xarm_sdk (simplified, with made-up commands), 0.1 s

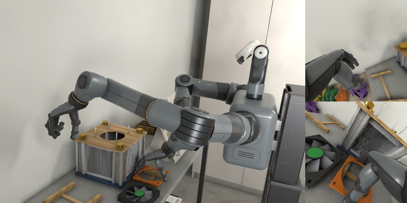R 415 138 28, 4 4 -100, 100 -6 3, 96, tips 17 -21 118, 30 112 121, 6 111 123, -18 111 120. L 639 420 283, 1 0 -100, -99 -13 0, 44, tips 17 -17 123, 26 -77 124, 6 -77 125, -13 -40 67. Base. Camera 61 1182 697, 32 -90 -29, -94 -35 6
right.set_servo_cartesian([415.3, 138.5, 27.8, 178.0, -2.5, 86.9])
right.set_gripper_position(850)
right.move_thumb(17.1, -21.3, 117.6)
right.move_index(29.7, 111.6, 121.0)
right.move_middle(5.6, 111.1, 123.3)
right.move_ring(-18.4, 110.7, 119.5)
left.set_servo_cartesian([638.6, 420.2, 283.5, -179.7, -0.3, -82.3])
left.set_gripper_position(389)
left.move_thumb(16.7, -16.7, 123.3)
left.move_index(26.3, -77.2, 124.4)
left.move_middle(5.6, -77.1, 124.7)
left.move_ring(-13.1, -40.1, 66.5)
base.move(0.0, 0.0, 0.0)

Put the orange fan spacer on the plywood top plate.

right.set_servo_cartesian([415.2, 137.6, 32.7, 178.5, -2.2, 86.9])
right.move_thumb(16.1, -18.3, 118.6)
right.move_index(29.7, 105.9, 123.0)
right.move_middle(5.6, 108.1, 124.2)
right.move_ring(-18.4, 108.8, 120.4)
left.set_servo_cartesian([639.2, 420.5, 283.1, -179.8, -0.3, -82.3])
left.move_thumb(16.8, -16.9, 123.3)
left.move_index(25.8, -77.3, 124.4)
left.move_middle(5.6, -76.6, 124.7)
left.move_ring(-13.3, -40.2, 66.1)
